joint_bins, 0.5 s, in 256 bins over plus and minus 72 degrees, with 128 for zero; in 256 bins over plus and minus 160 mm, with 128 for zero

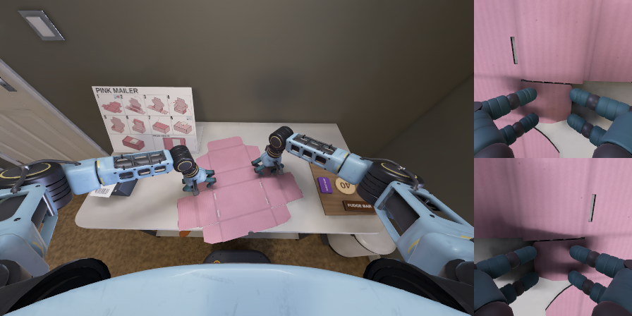R joints 55 30 -78 75 69 -73 -61, 497 -130 -2, -3 13 -99, -26 96 13, 37, tips 19 -26 110, 19 27 111, -19 27 111, -19 -26 110. L joints 62 46 -96 101 67 -62 -15, 422 151 -3, 3 -13 -99, -26 96 -14, 36, tips 19 26 110, 19 -26 111, -19 -26 110, -19 26 110. Torso joints 698. Base. Head 0 55. Camera 124 0 637, 57 0 -82, 0 -100 0

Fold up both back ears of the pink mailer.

129 130 130 132 131 125 129 76 128 131 128 128 125 127 128 125 127 128 131 127 129 131 130 133 129 128 129 83 128 126 128 128 130 127 128 130 127 128 127 128 128 128 128 128 128 128
